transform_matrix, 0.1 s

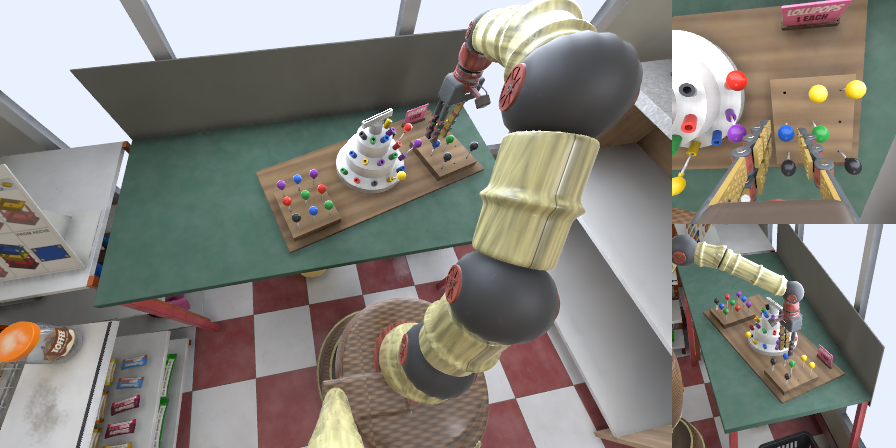R 631 -199 127, -1 5 -100, 31 -95 -5, 34. Camera 40 182 722, 46 -5 -88, -11 -99 0
matrix: 0.951 0.309 -0.009 0.631 0.309 -0.950 0.045 -0.199 0.005 -0.046 -0.999 0.127; gripper: 0.034

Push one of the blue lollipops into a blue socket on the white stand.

matrix: 0.950 0.311 0.002 0.627 0.311 -0.950 0.003 -0.201 0.003 -0.002 -1.000 0.097
